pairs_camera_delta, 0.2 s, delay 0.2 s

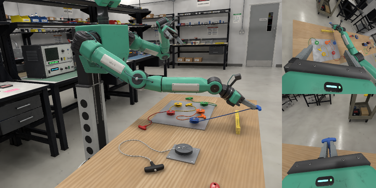R 534 58 1014, 88 48 -2, -17 28 -94, 9. L 239 -359 1424, 40 74 -55, -70 -14 -70, 110. Camera 477, -5 -96 -28

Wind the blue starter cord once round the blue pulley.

R: position x=+0 y=-31 z=+102 rotation rx=-0.1 ry=-7.1 rz=-1.4 grip=-9 | L: position x=+0 y=+0 z=+0 rotation rx=+0.0 ry=+0.0 rz=-0.1
